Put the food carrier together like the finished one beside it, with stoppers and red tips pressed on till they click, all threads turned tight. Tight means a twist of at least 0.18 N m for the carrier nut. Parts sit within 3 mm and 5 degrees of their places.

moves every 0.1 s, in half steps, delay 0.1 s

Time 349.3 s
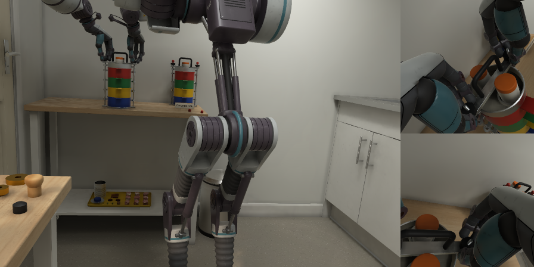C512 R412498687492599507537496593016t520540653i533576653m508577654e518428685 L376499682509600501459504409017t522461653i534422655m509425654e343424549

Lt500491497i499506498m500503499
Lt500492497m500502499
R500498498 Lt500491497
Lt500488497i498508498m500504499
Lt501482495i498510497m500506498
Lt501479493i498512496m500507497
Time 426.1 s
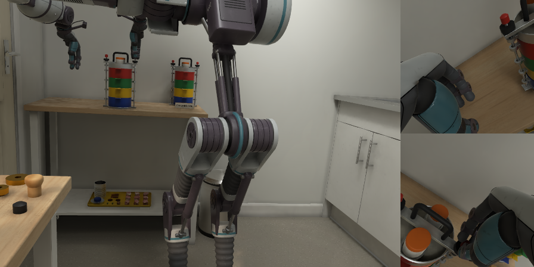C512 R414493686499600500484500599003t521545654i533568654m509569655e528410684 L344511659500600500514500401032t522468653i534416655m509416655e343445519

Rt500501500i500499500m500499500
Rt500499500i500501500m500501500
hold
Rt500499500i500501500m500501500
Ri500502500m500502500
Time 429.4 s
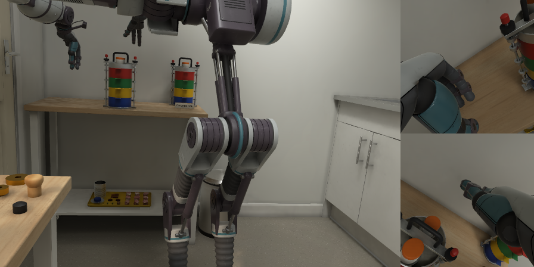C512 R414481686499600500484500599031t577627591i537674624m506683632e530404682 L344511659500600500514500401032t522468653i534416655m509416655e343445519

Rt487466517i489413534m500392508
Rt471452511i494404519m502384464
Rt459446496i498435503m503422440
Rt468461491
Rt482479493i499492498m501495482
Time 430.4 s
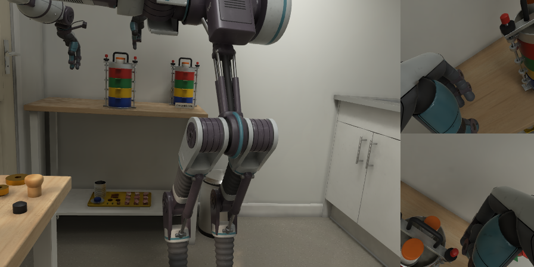C512 R414482686499600503484497599000t530555600i526561654m508554593e530404682 L344511659500600500514500401032t522468653i534416655m509416655e343445519

R505528497522500503500i500499500
R503528497520500502500
R502526498516500504500
R502522500
R502522500
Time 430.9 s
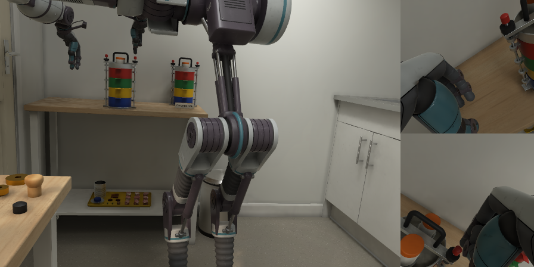C512 R415489686496598519484481597000t529554600i526560654m508554593e527405682 L344511659500600500514500401032t522468653i534416655m509416655e343445519

Re494502499
R500506500
hold
hold
hold
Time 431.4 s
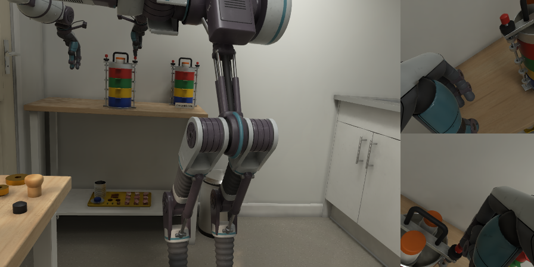C512 R415491686496598519484480597000t529554600i526560654m508554593e526405681 L344511659500600500514500401032t522468653i534416655m509416655e343445519

R500508500
R500514500i500499500
R500520500500500498500i500498500
R500524500
R500524500
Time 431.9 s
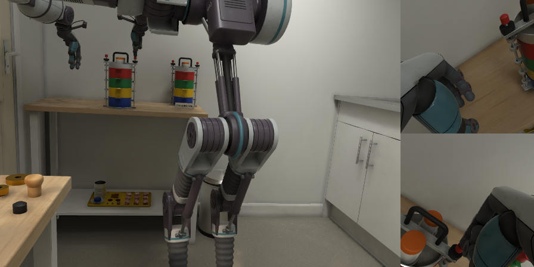C512 R415491686496598520484480597000t529554600i526560654m508554593e526405681 L344511659500600500514500401032t522468653i534416655m509416655e343445519

R500528500i500497499
Ri501496499
R500530500
hold
hold
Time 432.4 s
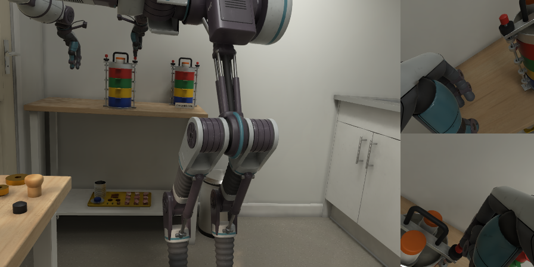C512 R415491686495598521484479597000t529554600i526559654m508554593e526405681 L344511658500600500514500401032t522468653i534416655m509416655e343445519

R498480498i500498499
R497456493
R480438496
R462440494i500501501
R436458494
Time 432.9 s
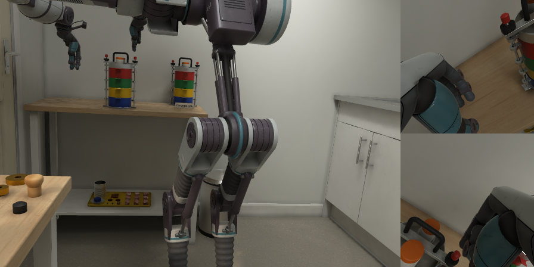C512 R412481685496598519484480597000t529554600i526558653m508554593e525400679 L344511659500600500514500401032t522468653i534416655m509416655e343445519

R413484493i500499500e432528485
R403502493498500500500i500501500e425574497
R403506494i500501500e425606504
R407506495498498500500e423612497
R415506495i500499500e426590483 Le500500498
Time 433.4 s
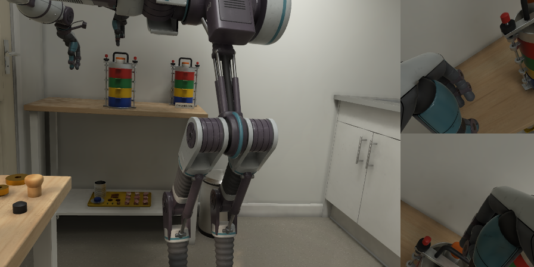C512 R390479684497598518484482597000t529554600i526559653m508554593e510413677 L344511659500600500514500401032t522468653i534416655m509416655e343445519

R436524494502500500500i499500500e443562481
R458540495i500499500 Le500498500
R482550498i500499500
R496540501
R504538501e499532506
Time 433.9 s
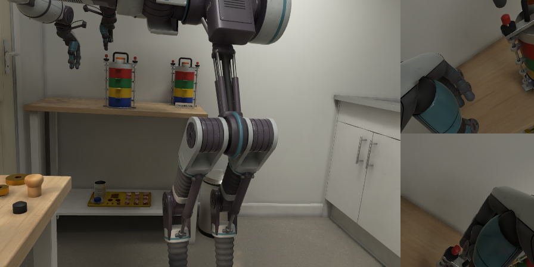C512 R378488683498598518484482597000t529554600i526559654m508554593e496429674 L344511659500600500514500401032t522468653i534416655m509416655e343445519

R502524500e503532507
R500514500e501524504
hold
hold
hold
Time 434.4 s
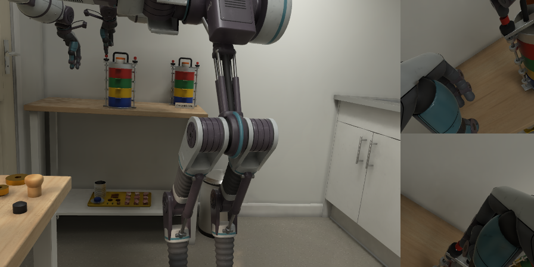C512 R378490683497598519484481597000t529554600i526560654m508554593e496433675 L344511659500600500514500401032t522468653i534416655m509416655e343444519

hold
R500510500
hold
R500512500
R500518500
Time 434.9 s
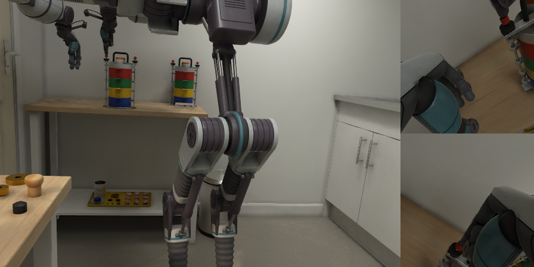C512 R378490683497598519484481597000t529554600i526560654m508554593e496433675 L344511659500600500514500401032t522468653i534416655m509416655e343444519

R500522500
R500526500
R500528500
R500530500i500501500
R500530502i501500500
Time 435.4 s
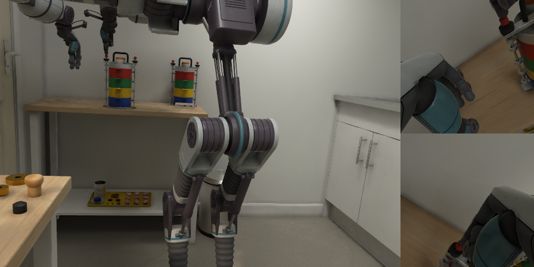C512 R378490683496598520484480597000t529554600i526560654m508554593e496433675 L344511658500600500514500401032t522468653i534416655m509416655e343444519

R500530502i500501500
R500530502i500499500
hold
hold
R500532502
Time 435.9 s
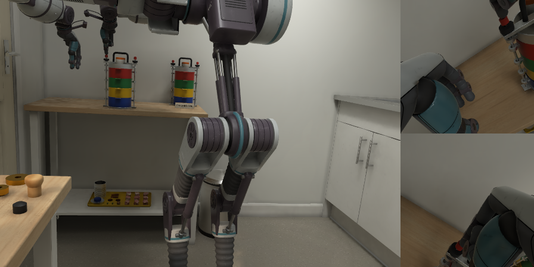C512 R378490683496598520484480597000t529554600i526561654m508554593e496433675 L344511658500600500514500401032t522468653i534416655m509416655e343444519

hold
R500534502
R500540502
R500544502i500498499
R500548502
hold
R499548504i500498499
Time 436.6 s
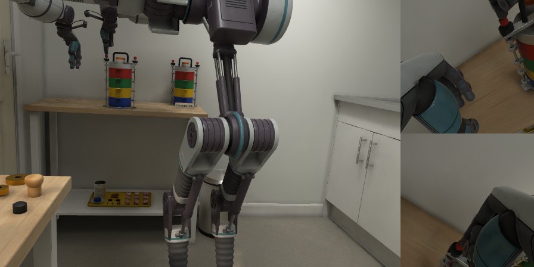C512 R378491683495598520484479596000t529554600i526560654m508554593e496433675 L345511658500600500514500401032t522468653i534416655m509416655e343444519

R500550502
R500550502
hold
Ri500499499
hold
Ri500500499
hold
R500532500i500501500
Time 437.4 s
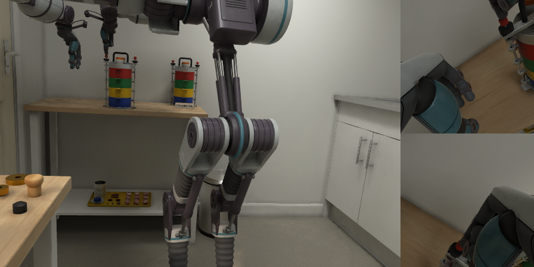C512 R378491683495598521484479596000t529553600i526560653m508554593e496433675 L345510658500600500514500401032t522468653i534416655m509416655e343444519

R498490498
R498458498i500501500
R498440498
R503450497
R503478497
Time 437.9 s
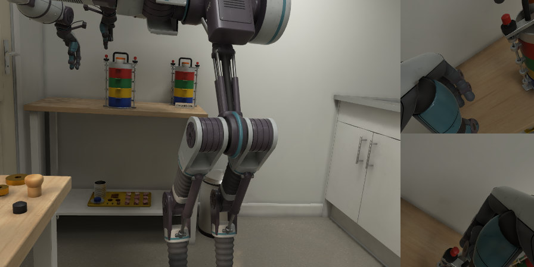C512 R378482682497598518484481597000t529553600i526559653m508554593e497428674 L344511659500600500514500401032t522468653i534416655m509416655e343445519

hold
hold
hold
hold
R511480498498498500500 Lt500498500i500504500m500503500
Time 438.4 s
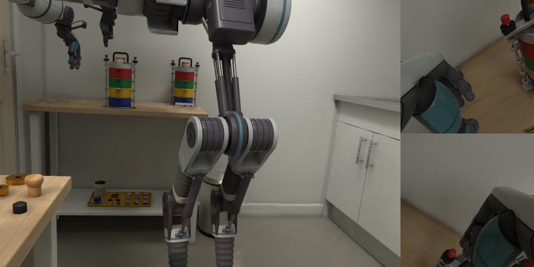C512 R378481682497598518484482597000t529553600i526559653m508554593e496427674 L344511659500600500514500401032t522468653i534416655m509416655e343445519

R524464501 L502496498i499502500m500502500
R558470505496496499500e553486530 L504478501t501486497i499508498m500507497
R587492507495492497500e582502547 L509458506t500499500i500501500m500502500
R606500510493490496500e603504554 L529446525t500496499i500503499m500503499
R610498511493490496500 L551442544t501489497i499507498m500506498
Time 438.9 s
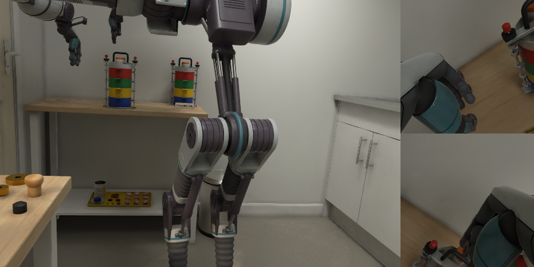C512 R391476682497599516479484596000t529553600i526559653m508554593e507425679 L345505659500600500514500401020t522461652i533421654m509421654e343445519

R611502509491490496500 L568450554t500502501i500499500m500499500
R609498508493492496500 L573452559t500496500i500502500m500502500
R609500508493492496500 L575458560t499509503i501494502m500495502
R607500508491490496500 L575458558
R607500508490490498500 L573458558
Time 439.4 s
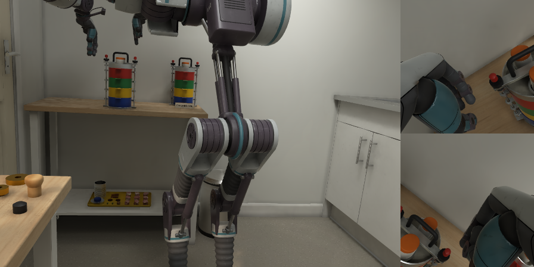C512 R419476684498599510471490595000t529553600i526559653m508554593e535424690 L363492674500600500514500401018t522460653i533422654m509422654e343428534

R609500506490490498500 L570460555i500499500
R611500507493490496500 L554474543t500501500
R607500508493490496500 L537486529500500500500
R603500507492492498500 L515498514
R597500506490492498500 L503500505500500500500
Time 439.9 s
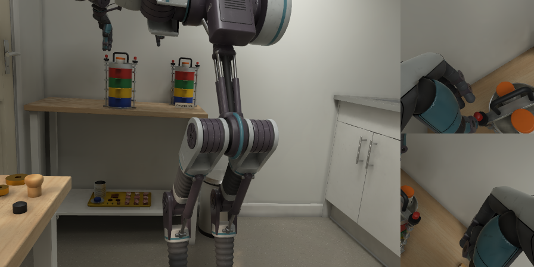C512 R450475686499600503461496592000t529553600i526559653m508554593e572427693 L377485685500600500514500401024t521464653i534420654m509420654e347412550

R581500504493492496500
R559500503495494497500
R530500503
hold
L498502500
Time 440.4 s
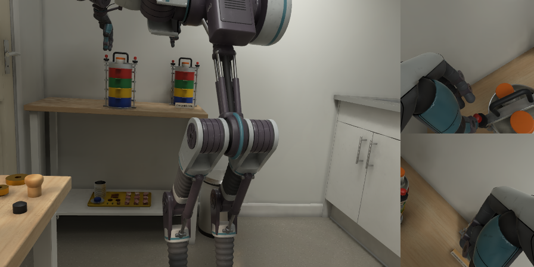C512 R463475686500600500457500590000t529553600i526559653m508554593e587429691 L377485685500600500514500401024t521464653i534420654m509420654e347412551

hold
hold
hold
Re502492498 L502512498e501488504
L502524498e501490506
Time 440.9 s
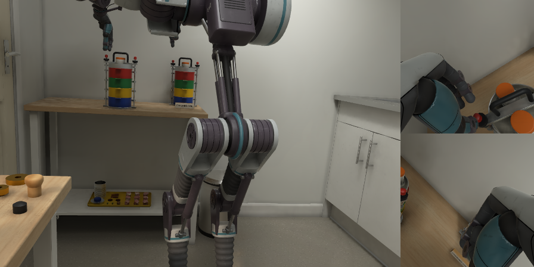C512 R463475686501600499458501591000t529553600i526559653m508554593e586429691 L377486685500600500514500401024t521464653i534420654m509420654e347411551

L502532498e499498506
L500538498498498500500e498510510
L500530500
L500526500500500500500
L500516500
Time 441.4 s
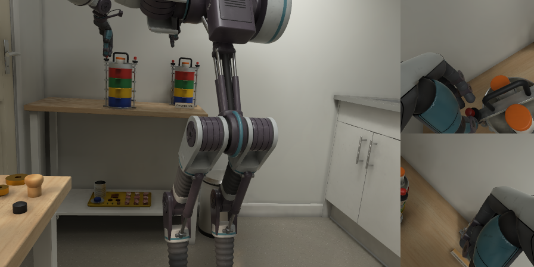C512 R463475686501600499458501591000t529553600i526559653m508554593e586428691 L377493685500600499515499401024t521464653i534420654m509420654e346411552

hold
hold
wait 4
L500502500
hold
hold
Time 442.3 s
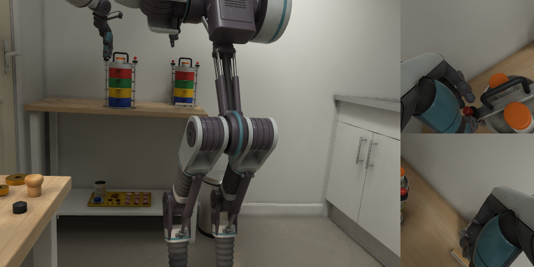C512 R463475686501600499458501591000t529553600i526559653m508554593e586428691 L377495685500600499515499401024t521464653i534420654m509420654e346412553

hold
Lt500496500i500503500m500503500
Lt500494500i500505500m500504500
Lm500504500
Lt500495500i500505500m500504500
Lt500495500i500505500m500504500
Lt500495500i500505500m500504500
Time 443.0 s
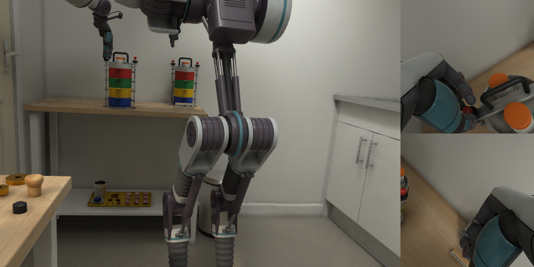C512 R463475686501600499458501591000t529553600i526559653m508554593e586428691 L377495685500600499515499401014t522458653i534425655m509424654e346412553

Lt500501500i500505500m500504500
L500500502i500505500m500504500
Li500505500m500504500
Li500505500m500505500
Lt500495499i500501500m500500499
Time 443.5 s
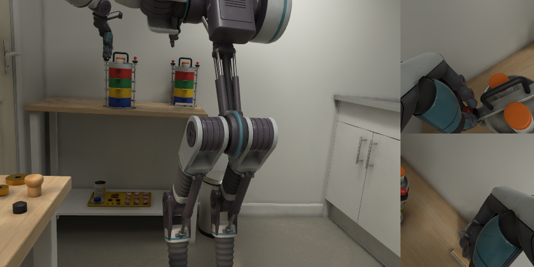C512 R463475686501600499458501591000t529553600i526559653m508554593e586428691 L377495685500600499515499401007t521459654i534433655m509430655e346412553

Lt500491498i499501499m500500499
Lt501487496i499502498m500501498
Lt501489497i499504498m500503499
Lt500494498i499503499m500502499
Lt500493498m500503499
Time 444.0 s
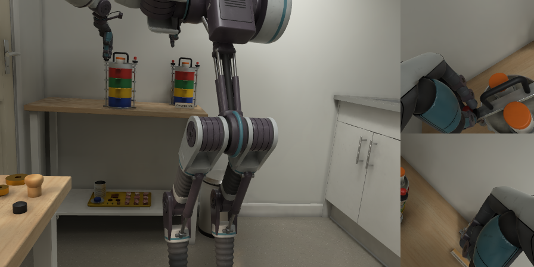C512 R463475686501600499458501591000t529553600i526559653m508554593e586428691 L377495685500600499515499401004t522456653i534433654m509430654e346412553

Lt500492498i499504499
Lt500493498i499503499
Lt500492498
Lt500493498m500502499
hold
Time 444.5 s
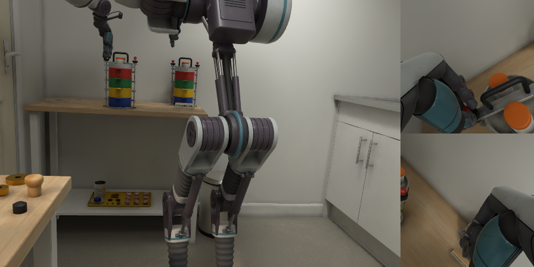C512 R463475686501600499458501591000t529553600i526559653m508554593e586428691 L377495685500600499515499401004t522456653i533433655m509430654e346412553

hold
L500498500
hold
hold
hold
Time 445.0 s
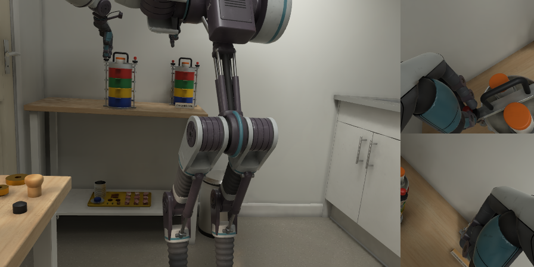C512 R463475686501600499458501591000t529553600i526559653m508554593e586428691 L377495685500600499515499401005t521456653i533433655m509430654e346412553

hold
hold
hold
L500498500
hold
L500498500
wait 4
L500498500
hold
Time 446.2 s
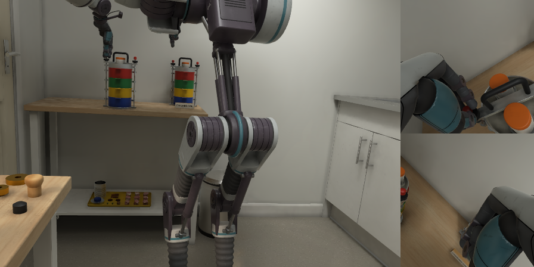C512 R463475686501600499458501591000t529553600i526559653m508554593e586428691 L377494685500600499515499401005t521456653i533433655m509430654e346412553

hold
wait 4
L500490500
L500482500
L500476500
L500480500
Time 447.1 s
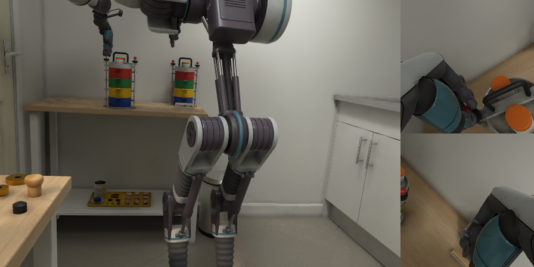C512 R463475686501600499458501591000t529553600i526559653m508554593e586428691 L377491685500600499515499401005t521456653i533433655m509430654e346411552

L500488500
L500496500
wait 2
L500502500
L500508500
L500512500
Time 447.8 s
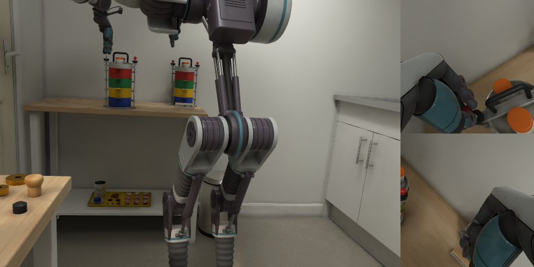C512 R463475686501600499458501591000t529553600i526559653m508554593e586428691 L377490685500600499515499401005t521456653i533433655m509430654e347411552

L500512500
L500510500
L500508500
L500506500
L500506500
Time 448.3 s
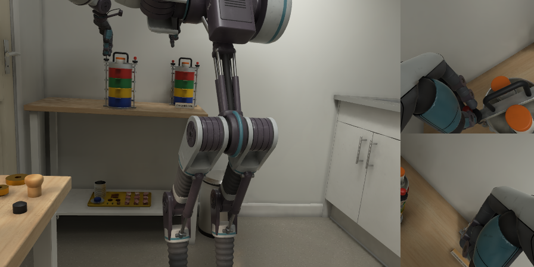C512 R463475686501600499458501591000t529553600i526559653m508554593e586428691 L377492685500600499515499401005t521456653i533433655m509430654e346411552

L500506500
L500506500
L500506500
L500506500
hold
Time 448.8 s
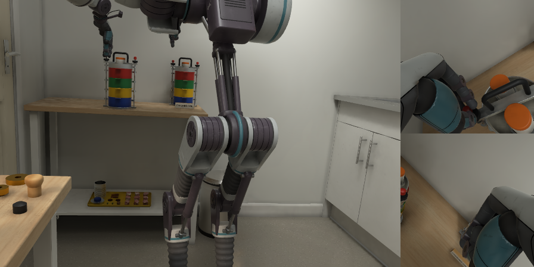C512 R463475686501600499458501591000t529553600i526559653m508554593e586428691 L377494685500600499515499401005t521456653i533433655m509430654e346411553

L500502500
hold
hold
Lt500497499i500501499m500501499
Lt500501500i500501500m500501500
Li500499500m500499500
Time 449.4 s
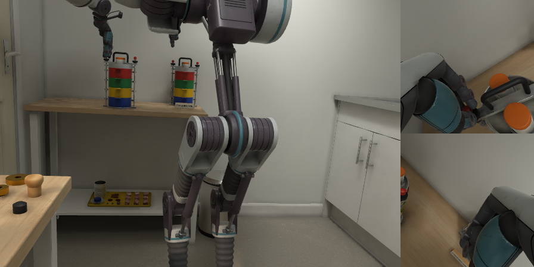C512 R463475686501600499458501591000t529553600i526559653m508554593e586428691 L377494685500600499515499401006t521457653i533433655m509430654e346412553

hold
Lt500501500i500498500m500498500
Lm500498500
Lt500505500i500494500m500494500
Lt500508500i500488500m500492500
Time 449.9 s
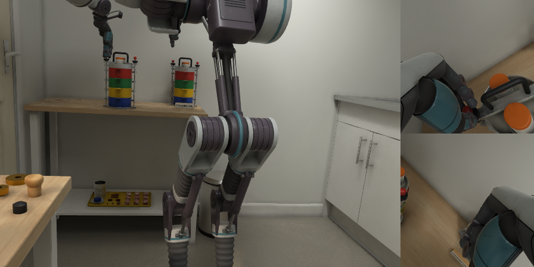C512 R463475686501600499458501591000t529553600i526559653m508554593e586428691 L377494685500600499515499401009t521459653i533431655m509427654e346412553

Lt500506500i500490500
Lt500502500
hold
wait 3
L500482500
L500462500
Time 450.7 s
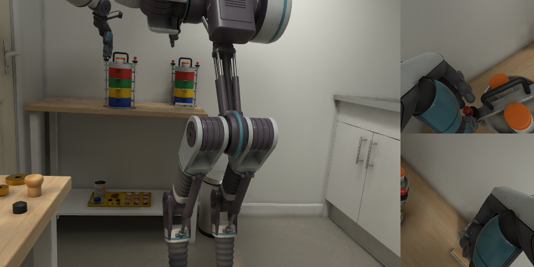C512 R463475686501600499458501591000t529553600i526559653m508554593e586428691 L377494685500600499515499401024t521464653i533420655m509420654e346412553

L500444500
L500446498
L500464500
hold
L500500502
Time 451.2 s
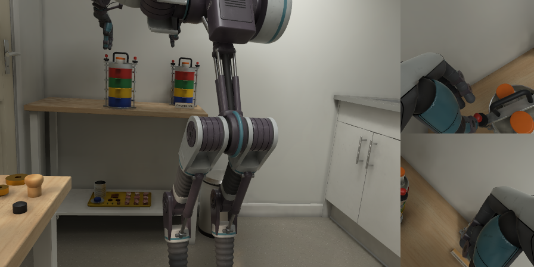C512 R463475686500600499458501591000t529553600i526559653m508554593e587428691 L377483685500600499515499401024t521464653i533420655m509420654e347408551

hold
Li500499500
Lt518493500i502484502m500493503
Lt548472490i503455498m500464507
Lt562450472i504426482m499425496
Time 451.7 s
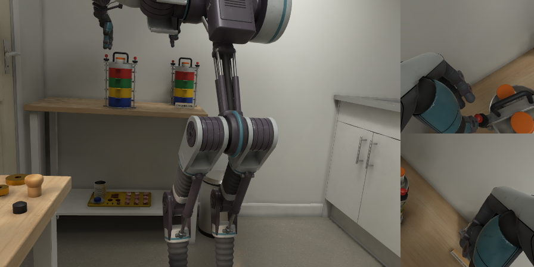C512 R463475686501600499458501591000t529553600i526559653m508554593e586428691 L377483685500600499515499401025t525463654i534417655m509419655e347408551

L500500500t546433453i502423466m497410477
Lt506431445i500454474m497428465
Lt492456463i499480484
Lt487479483i500493493m499490491
Lt493498500i496508508m499510509
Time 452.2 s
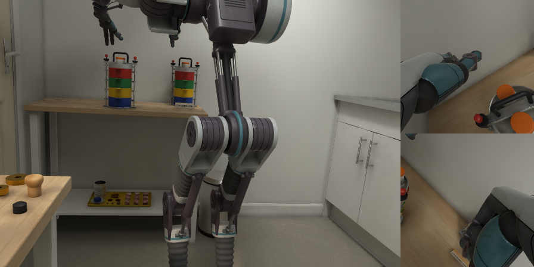C512 R463475686501600499458501591000t529553600i526559653m508554593e586428691 L377483685500600499515499401037t582379596i537330627m507315630e347408551

Lt495516511i489545529m499559528
Lt487534516i489586533m500611506
Lt474549510i494596519m502615458
Lt460554495i498564503m503572440
Lt468540493m502523458
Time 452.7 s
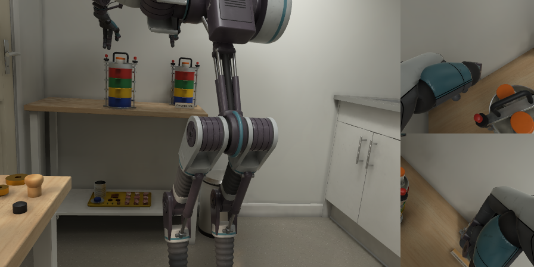C512 R463475686501600499458501591000t529553600i526559653m508554593e586428691 L377483685500600499515499401000t562405609i525405659m506423639e347408551

Lt482520494m501503485
Lt490505495i501504499m500501495
Lt497502499
L498506500504500501500t498502498i500503499m500500498
L497512497510500502500i501506498
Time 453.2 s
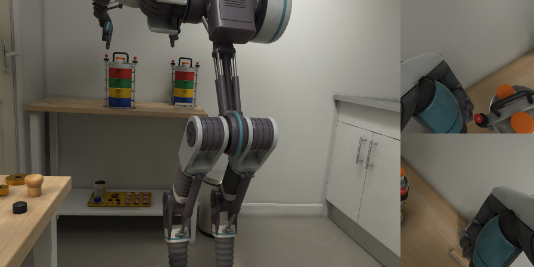C512 R463475686501600499458501591000t529553600i526559653m508554593e586428691 L377483685499600499515500401000t531444601i525435655m508446594e347409550

L497516497514500503500t499501499
L497516497516500502500
L497516497516500502500i500503499
L498516498516500502500
L498514498514500503500
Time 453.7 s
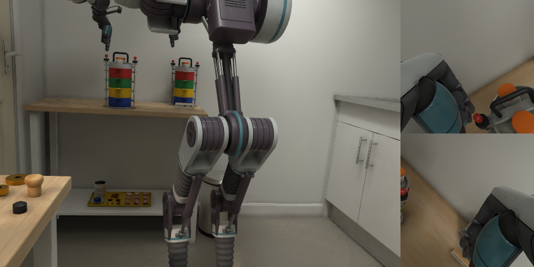C512 R463475686501600499458501591000t529553600i526559653m508554593e586428691 L376487685498599512515512402000t530445600i526441653m508446593e345416544

L498514498512500503500
L498508498
Li500499500
hold
Li500500501
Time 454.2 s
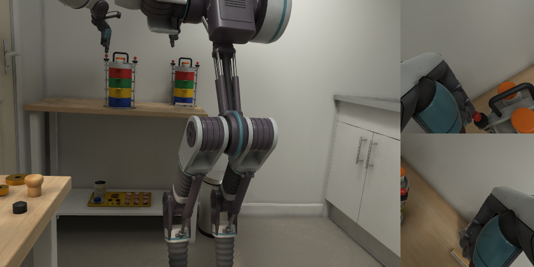C512 R463475686501600499458501591000t529553600i526559653m508554593e587428691 L376489685496598519515519403000t530445600i526442653m508446593e344419542

Li500502500
L500504502i500501500
L500506502i500499500
L500508502i500499500
L500506502
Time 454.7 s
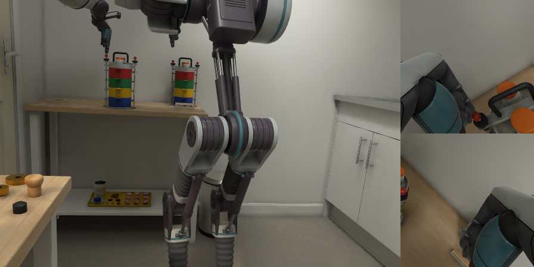C512 R463475686501600499458501591000t529553600i526559653m508554593e586428691 L376490685496598518515519403000t529446600i526440654m508446593e344419542

L500506500i500499500
L500506500
L500506500
L500500500i499498501
hold
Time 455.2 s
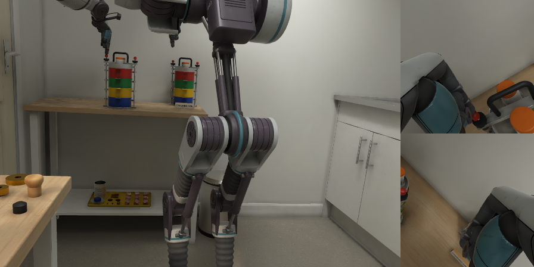C512 R463475686501600499458501591000t529553600i526559653m508554593e586428691 L376491685496598519515519403000t529446600i526441653m508446593e344419543

hold
Li500499500
hold
hold
hold
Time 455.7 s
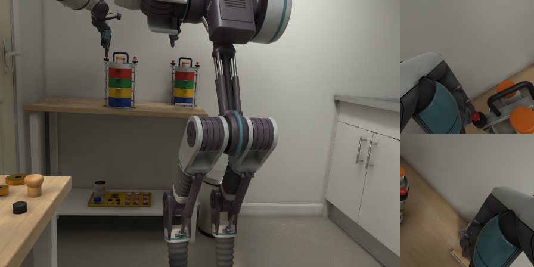C512 R463475686501600499458501591000t529553600i526559653m508554593e586428691 L376491685496598518515519403000t529446600i526440654m508446593e344419542

L500506500i499498501
L500512500
L500516500i500499500
L500520500
L498524500i500499500
